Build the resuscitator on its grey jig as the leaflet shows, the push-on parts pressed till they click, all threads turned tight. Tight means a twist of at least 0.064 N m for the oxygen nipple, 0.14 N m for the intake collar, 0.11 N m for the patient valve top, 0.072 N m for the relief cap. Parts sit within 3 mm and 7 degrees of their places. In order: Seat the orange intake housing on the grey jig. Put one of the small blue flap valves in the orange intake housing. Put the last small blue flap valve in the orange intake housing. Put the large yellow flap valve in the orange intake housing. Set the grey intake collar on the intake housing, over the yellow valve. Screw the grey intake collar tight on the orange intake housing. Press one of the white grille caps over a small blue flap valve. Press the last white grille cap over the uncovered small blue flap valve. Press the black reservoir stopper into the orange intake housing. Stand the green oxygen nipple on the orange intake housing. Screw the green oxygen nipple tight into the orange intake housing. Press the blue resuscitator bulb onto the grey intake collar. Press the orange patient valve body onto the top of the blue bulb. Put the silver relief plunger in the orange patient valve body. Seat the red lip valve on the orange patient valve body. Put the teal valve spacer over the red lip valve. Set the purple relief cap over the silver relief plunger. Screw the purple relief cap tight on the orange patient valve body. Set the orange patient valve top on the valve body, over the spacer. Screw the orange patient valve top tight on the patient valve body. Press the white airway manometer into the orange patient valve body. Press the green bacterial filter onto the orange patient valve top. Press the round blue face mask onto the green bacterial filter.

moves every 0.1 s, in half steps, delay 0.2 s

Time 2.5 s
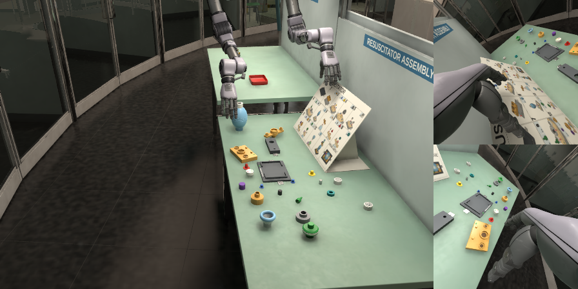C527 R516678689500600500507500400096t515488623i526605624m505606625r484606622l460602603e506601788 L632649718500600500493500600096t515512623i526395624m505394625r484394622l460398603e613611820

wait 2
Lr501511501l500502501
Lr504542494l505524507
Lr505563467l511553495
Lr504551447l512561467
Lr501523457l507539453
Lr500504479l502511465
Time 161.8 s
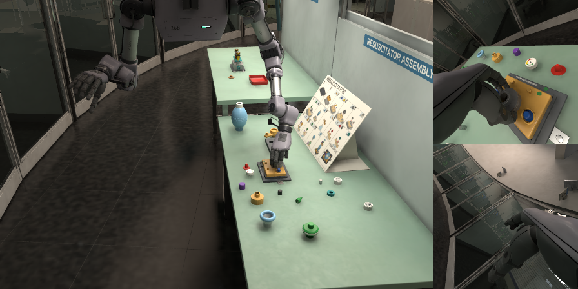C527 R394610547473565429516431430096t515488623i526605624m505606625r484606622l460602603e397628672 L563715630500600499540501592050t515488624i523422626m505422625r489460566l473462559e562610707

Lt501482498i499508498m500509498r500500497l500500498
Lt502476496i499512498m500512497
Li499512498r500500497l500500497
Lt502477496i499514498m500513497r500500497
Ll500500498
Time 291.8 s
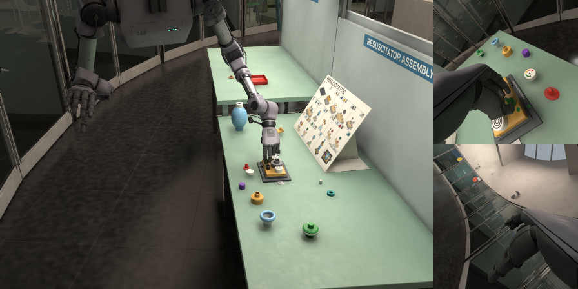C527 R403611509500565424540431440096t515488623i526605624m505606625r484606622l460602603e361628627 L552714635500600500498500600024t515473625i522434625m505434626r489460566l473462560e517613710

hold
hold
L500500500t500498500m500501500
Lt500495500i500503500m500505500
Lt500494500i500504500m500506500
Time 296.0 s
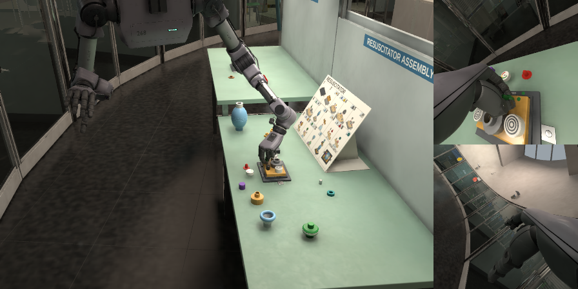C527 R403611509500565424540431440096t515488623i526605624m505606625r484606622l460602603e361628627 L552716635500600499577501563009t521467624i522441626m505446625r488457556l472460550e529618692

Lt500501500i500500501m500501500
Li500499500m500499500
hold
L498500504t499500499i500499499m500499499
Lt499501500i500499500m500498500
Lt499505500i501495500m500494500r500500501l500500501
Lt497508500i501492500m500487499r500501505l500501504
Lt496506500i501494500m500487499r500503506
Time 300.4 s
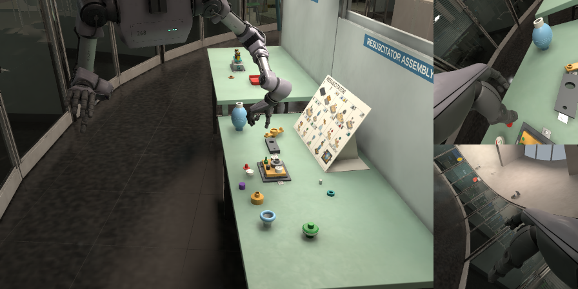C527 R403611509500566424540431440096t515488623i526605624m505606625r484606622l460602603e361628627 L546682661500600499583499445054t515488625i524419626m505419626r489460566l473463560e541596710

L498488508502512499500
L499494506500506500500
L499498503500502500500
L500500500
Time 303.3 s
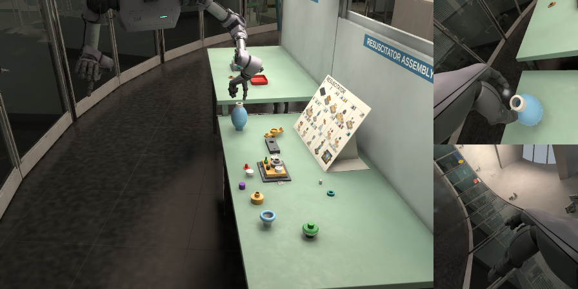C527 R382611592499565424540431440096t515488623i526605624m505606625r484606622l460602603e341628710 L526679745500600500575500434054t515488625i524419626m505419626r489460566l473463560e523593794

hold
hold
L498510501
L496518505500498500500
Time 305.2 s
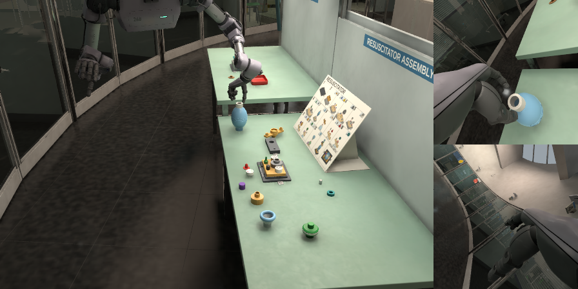C527 R382611591499566424540431440096t515488623i526605624m505606625r484606622l460602603e341628709 L525683745500600500576500435054t515488625i524419626m505419626r489460566l473463560e518598793

L505526504m500505500
L504520502t500495500i499506500m500506500
L503516501t500495500i499506500m500506500
L500510500i499506500m500506500
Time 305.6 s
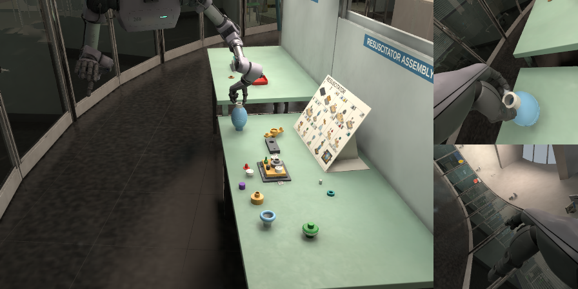C527 R382611591499566424540431440096t515488623i526605624m505606625r484606622l460602603e341628709 L526687746500600500576500435043t515481625i523423626m505424626r489460566l473463560e515602792

L500506500t500495500i499507500m500506500
Lt500494500i499507500m500506500
L500500500t500499499i500502499m500506499
Lt502480495i499510497m500508497r500500499l500500499
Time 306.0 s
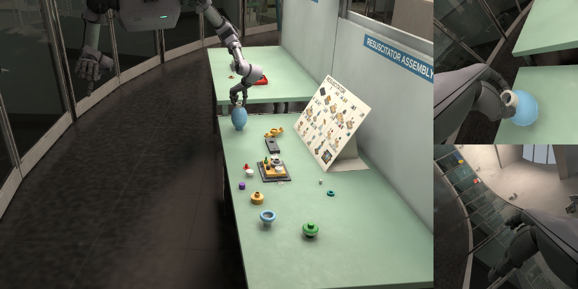C527 R382611591499566424540431440096t515488623i526605624m505606625r484606622l460602603e342628709 L527689746500600500576500435032t515477625i522430626m505431626r489460566l473463560e513605791

Lt504462485i499518494m500515493r500500497l500500497
Lt506450475i498525491m500522489
Li498526490r500500497
Li498527490m500523489r500500497l500500498
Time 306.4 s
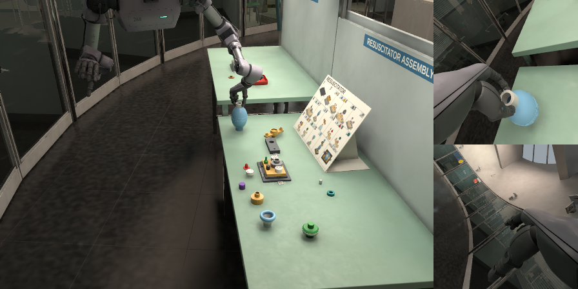C527 R382611591499566424540431440096t515488623i526605624m505606625r484606622l460602603e341628709 L527689746500600500576500435028t514475624i522432625m505433625r489460564l473463558e512605791

Lt508453476l500500498
Lr500500497l500500498
Lm500524488r500499497l500500498
hold
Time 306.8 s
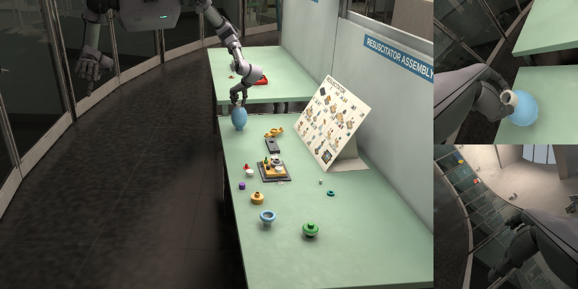C527 R382611591499566424540431440096t515488623i526605624m505606625r484606622l460602603e341628709 L527689746500600500576500435027t513474624i522432625m505433625r489460561l473463555e512605791

Lt509453475r500499498l500499498
hold
Lr500499498l500499498
hold
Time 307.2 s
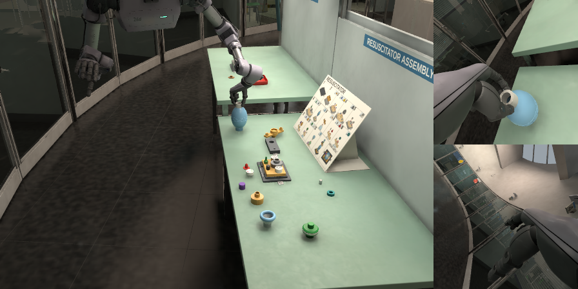C527 R382611591499566424540431440096t515488623i526605624m505606625r484606622l460602603e341628709 L527689746500600500576500435027t513474624i522432625m505433625r488459557l473462553e512605791

L500498500
L500492500i498528489r500499500l500499499
L502476499500498500500
L504464495500494500500
L509460477500486500500
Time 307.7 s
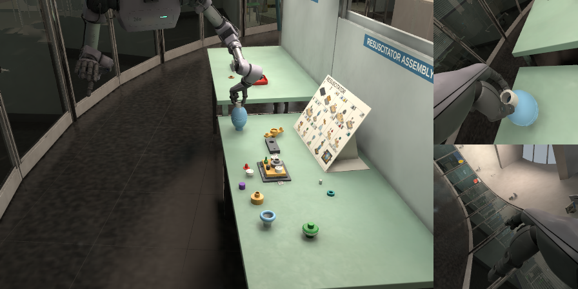C527 R382611591499566424540431440096t515488623i526605624m505606625r484606622l460602603e341628709 L526689746500600500576500435027t514474624i522432626m505433625r488458556l473461551e513604791

L513464454500476500500
L519470436500470500500
L523476424498466501500
L525480420498464501500
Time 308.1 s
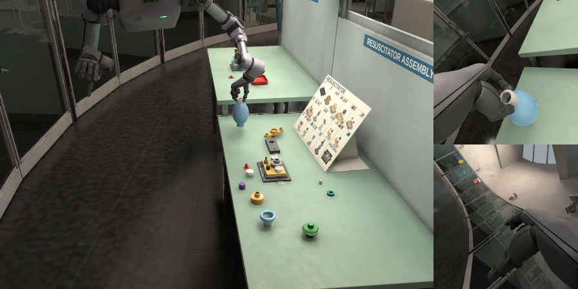C527 R382611592499566424540431440096t515488623i526605624m505606625r484606622l460602603e341628709 L528681741501600500582500443027t514474624i522432626m505433625r488457556l472461551e523596791

L526482417500462500500
L525484420500464500500
L525486420500466500500
L526486417498464501500
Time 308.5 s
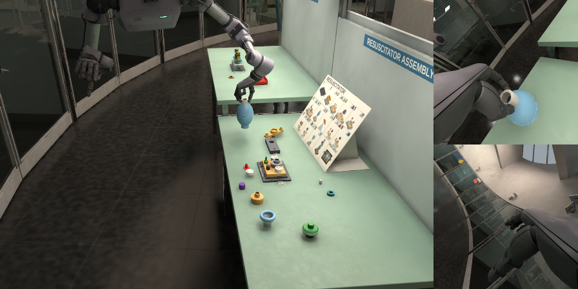C527 R382611591499565424540431440096t515488623i526605624m505606625r484606622l460602603e342628709 L534676724500600500595500468027t514474624i522432626m505433625r488457556l472461551e526600781

L526488417498464501500
L526488417499464498500
L526488417499466498500
L526488417499464498500
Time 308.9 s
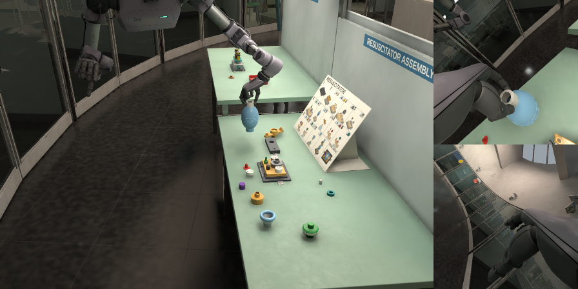C527 R382611592499565424540431440096t515488623i526605624m505606625r484606622l460602603e342628709 L539673706499600500600501495027t514474624i522432626m505433625r488457556l472461551e527607769

L525488420500464500500
L527490419500464500500t509453475l500499500
L526490417499464498500
L524490418499466498500
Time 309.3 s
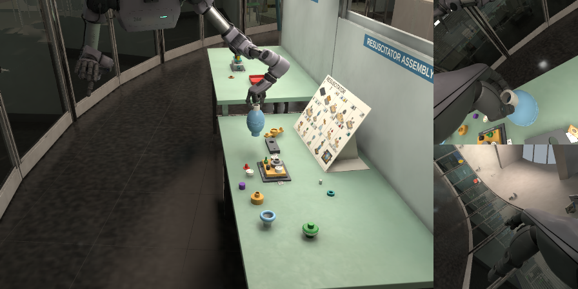C527 R382611591499565424540431440096t515488623i526605624m505606625r484606622l460602603e342628709 L545670687499600500598501522027t514474624i522432626m505433625r488457556l472461551e526612755

L524490418499466498500
L526490417499464498500
L527490416499464498500
L527492419499464498500
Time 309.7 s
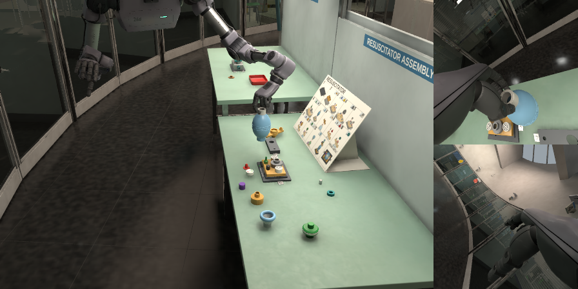C527 R382611591499565424540431440096t515488623i526605624m505606625r484606622l460602603e342628709 L550668669499600500588500547027t516474624i522431626m505433625r488457556l472460551e525614740

L527492419499464498500
L525494420499466498500
L523496421499466498500
L521500429499470498500
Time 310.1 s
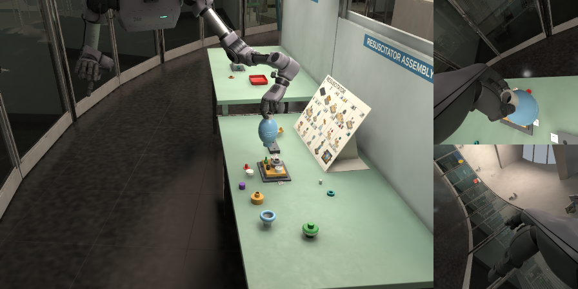C527 R382611591499565424540431440096t515488623i526605624m505606625r484606622l460602603e342628709 L556667651499600500571500570027t516474624i522431626m505433625r488457556l472460551e523614725

L521504439501472497500
L517510452501478497500
L511516465499482498500
L506518480499488498500
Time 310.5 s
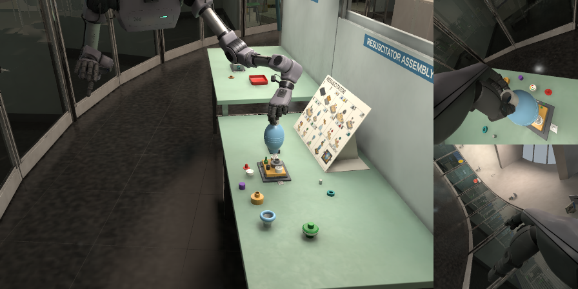C527 R382611591499565424540431440096t515488623i526605624m505606625r484606622l460602603e342628709 L561667635500600500553500585027t516474624i522431626m505433625r488457556l472460551e521610711

L504518491500494500500
L503510498500496500500
hold
L499500503
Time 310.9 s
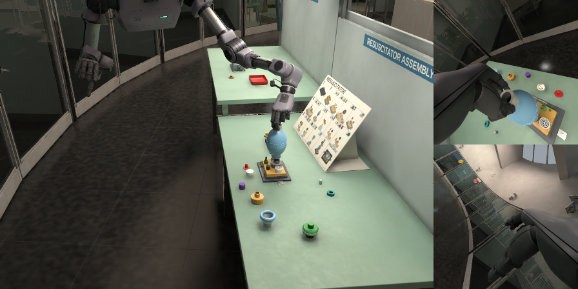C527 R382611591499566424540431440096t515488623i526605624m505606625r484606622l460602603e342628709 L562670630499600500545500589027t516474624i522431626m505433625r488457556l472460551e520607705

hold
Lt506453476
hold
hold
